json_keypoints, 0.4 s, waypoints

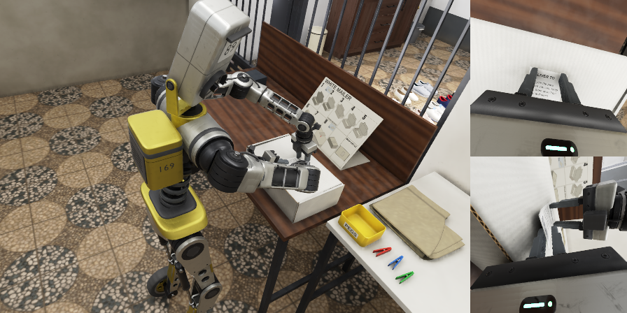R 467 -2 920, 95 -3 -31, 31 -1 95, 13. L 566 -5 912, 21 0 -98, -2 -100 0, 44. Base. Camera -301 -757 1824, 43 63 -64, 86 -51 8
{"right": {"points": [353.0, 1.9, 956.4, 462.1, -1.5, 904.0, 472.2, -1.9, 935.4]}, "left": {"points": [540.3, -4.2, 1029.7, 565.0, -36.3, 912.4, 566.3, 27.2, 912.5]}, "base": [0.0, 0.0, 0.000]}

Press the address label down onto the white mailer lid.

{"right": {"points": [340.4, 2.3, 960.8, 449.4, -1.2, 908.1, 459.6, -1.6, 939.5]}, "left": {"points": [540.6, -4.3, 1024.5, 565.2, -36.3, 907.0, 566.4, 27.6, 907.3]}}
